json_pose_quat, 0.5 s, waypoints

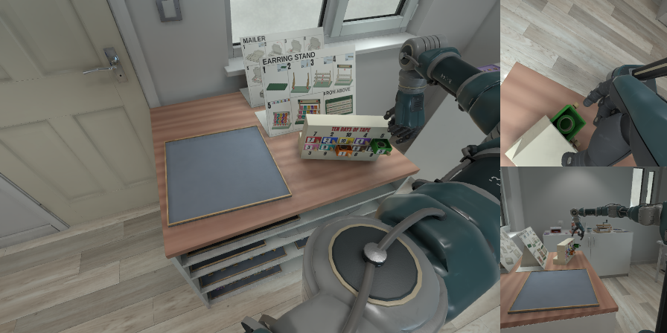R 112 -763 996, 29 -31 -91, -75 51 -41, 47, tips 15 4 124, 15 89 126, 6 43 74, -10 40 66, -21 39 60. Base. Head -50 48. Camera 101 -68 1421, 43 -51 -74, -77 -64 0
{"arm": {"position": [0.112, -0.763, 0.996], "rotation": [0.058, -0.449, 0.867, -0.209], "gripper": 0.047, "thumb": [0.015, 0.004, 0.124], "index": [0.015, 0.089, 0.126], "middle": [0.006, 0.043, 0.074], "ring": [-0.010, 0.040, 0.066], "little": [-0.021, 0.039, 0.060]}, "base": [0.000, 0.000, 0.000], "head": [-0.872, 0.833]}

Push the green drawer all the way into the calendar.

{"arm": {"position": [0.116, -0.764, 0.979], "rotation": [0.077, -0.319, 0.917, -0.226]}}
